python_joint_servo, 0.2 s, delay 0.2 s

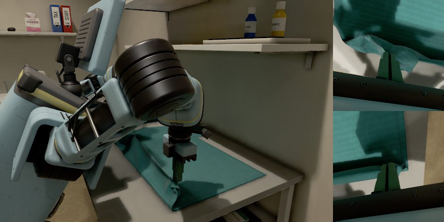R joints 11 132 28 131 120 -65 52, 395 -279 855, -4 1 -100, 0 -100 -1, 2. L joints 139 43 -81 115 114 -104 76, 425 176 912, -14 0 -99, 0 -100 0, 2. Torso joints 250. Base. Camera 55 -799 1236, 48 83 -27, 86 -50 0
right.servo_j([0.197, 2.297, 0.486, 2.279, 2.094, -1.135, 0.911])
right.gripper.move(0.002)
left.servo_j([2.421, 0.752, -1.410, 2.012, 1.986, -1.809, 1.334])
left.gripper.move(0.002)
torso.move(0.250)
base.move(0.000, 0.000, 0.000)

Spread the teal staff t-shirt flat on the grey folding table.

right.servo_j([0.028, 2.351, 0.551, 2.106, 2.182, -1.208, 0.806])
right.gripper.move(0.000)
left.servo_j([2.389, 0.673, -1.522, 1.768, 2.006, -1.819, 1.161])
left.gripper.move(0.000)
